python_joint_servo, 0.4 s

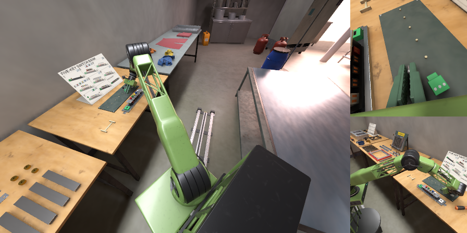R joints 17 62 67 38 88 -142, 970 -128 14, -26 72 -65, 94 34 0, 8. Torso joints 556. Base. Camera -1 141 676, 50 -46 -74, -68 -74 0
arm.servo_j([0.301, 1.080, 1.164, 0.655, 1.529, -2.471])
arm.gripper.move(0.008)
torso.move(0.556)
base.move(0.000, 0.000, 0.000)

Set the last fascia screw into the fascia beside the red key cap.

arm.servo_j([0.266, 1.022, 1.208, 0.503, 1.479, -2.282])
arm.gripper.move(0.000)
